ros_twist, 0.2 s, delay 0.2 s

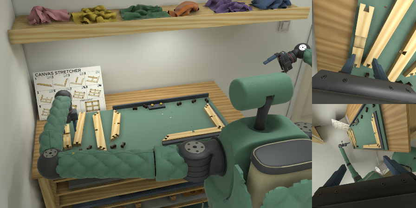R 631 -418 361, 3 86 -50, -10 -50 -86, 110. L 701 726 101, 0 -1 -100, 4 -100 1, 49. Base. Camera -743 615 1168, 81 -22 -55, -25 -97 0

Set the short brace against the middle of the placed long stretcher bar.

right_twist: {linear: {x: 0.000, y: 0.002, z: 0.000}, angular: {x: -0.01, y: 0.00, z: 0.00}}
right_gripper: {position: 0.110}
left_twist: {linear: {x: 0.000, y: 0.000, z: 0.000}, angular: {x: 0.00, y: 0.00, z: 0.00}}
left_gripper: {position: 0.049}
cmd_vel: {linear: {x: 0.000, y: 0.000}, angular: {z: 0.00}}
